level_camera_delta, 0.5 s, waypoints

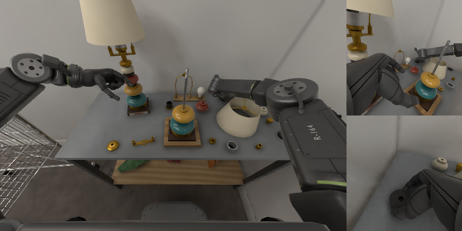R 323 465 565, 9 85 52, 99 0 -17, 28, tips 14 10 105, 13 64 105, 5 37 62, -8 34 55, -18 33 49. L -163 228 316, 75 61 -27, -40 9 -91, 39, tips 13 -4 105, 12 -74 105, 6 -36 62, -8 -34 55, -18 -33 50. Base. Head 0 48. Camera 477, 0 74 67, 100 0 0

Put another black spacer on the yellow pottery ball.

R501471501500500500484t500522496i502482496m500500494r500500496l501500496 L500500500500500500501t500500500i500500500m500499499r500500500l500500500 B500500500
